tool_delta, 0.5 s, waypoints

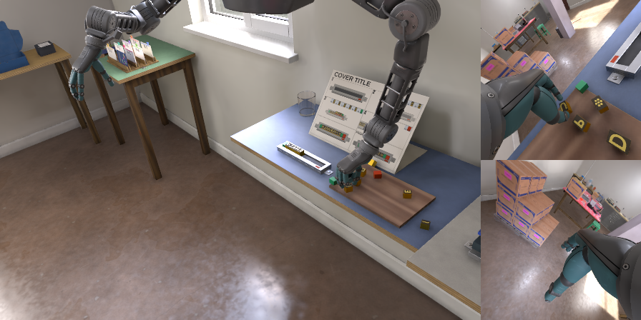R -544 461 1184, 0 100 0, -69 0 -72, 96, tips 15 -12 123, 21 106 124, 4 106 125, -13 107 122. L 257 858 1050, 1 100 0, 97 0 26, 16, tips 15 -25 124, 15 -69 125, 6 -43 74, -10 -40 66. Base. Camera 891, -8 56 83, 99 14 0

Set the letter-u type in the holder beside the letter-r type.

R500500500 L500500507501500499494t500495499i501507500m500500500r500500500
